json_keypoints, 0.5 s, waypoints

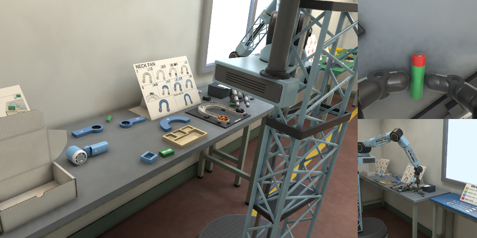R 552 -353 12, -20 10 -97, -87 44 22, 19, tips 0 -23 158, 30 123 158, 0 20 160, -30 124 157. Base. Camera -572 961 626, 72 -57 -40, -59 -80 7
{"arm": {"points": [575.8, -365.3, 128.5, 569.1, -361.7, 7.1, 534.9, -344.4, 15.9], "thumb": [0.0, -22.5, 157.5], "index": [30.3, 123.3, 158.3], "middle": [0.0, 20.1, 159.9], "ring": [-30.3, 124.5, 157.3]}, "base": [0.0, 0.0, 0.000]}

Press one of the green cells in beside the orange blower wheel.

{"arm": {"points": [574.9, -365.2, 129.1, 562.1, -358.6, 9.3, 540.2, -347.5, 14.9], "thumb": [0.0, -16.0, 157.6], "index": [30.3, 124.5, 157.4], "middle": [0.0, 11.3, 159.9], "ring": [-30.3, 124.8, 157.2]}}
